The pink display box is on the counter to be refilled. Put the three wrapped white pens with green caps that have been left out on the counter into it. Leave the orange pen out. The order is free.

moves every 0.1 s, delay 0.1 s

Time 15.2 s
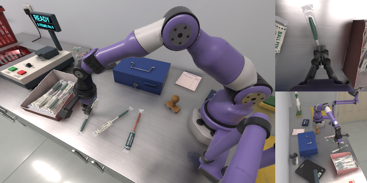C546 R452596316475597502407475525000

R509487502
R503474500
R501480499
R500493500
hold
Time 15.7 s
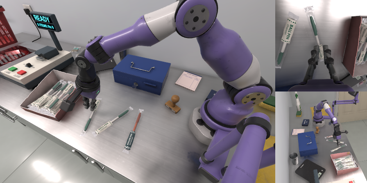C546 R455589316476597502406476525032

hold
hold
hold
R500503502495496497500
R500506504491493494500
R500509504489492494500
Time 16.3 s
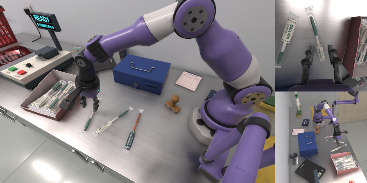C546 R455589316477597499405478524034

R500510503489491495500
R499512502489491495500
R499513501490492496500
R500513500494496497500
R500512500498499499500
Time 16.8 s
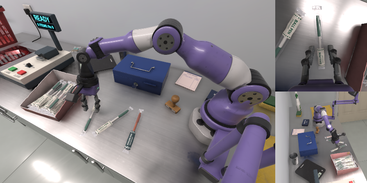C546 R454595318490597477401492511034

R500507500
hold
hold
R500501500500500500485
hold
hold
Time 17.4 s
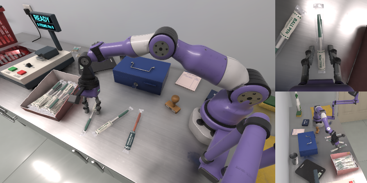C546 R454598318491596475401493510034

hold
hold
hold
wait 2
R497488500501501501500
R494474502502503503500
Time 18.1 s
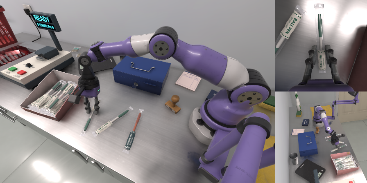C546 R454598318491596475401493510020

R488468506505506507500
R482470509508509510500
R478475510509511512500
R476481511508512513500
R475485512508511513500
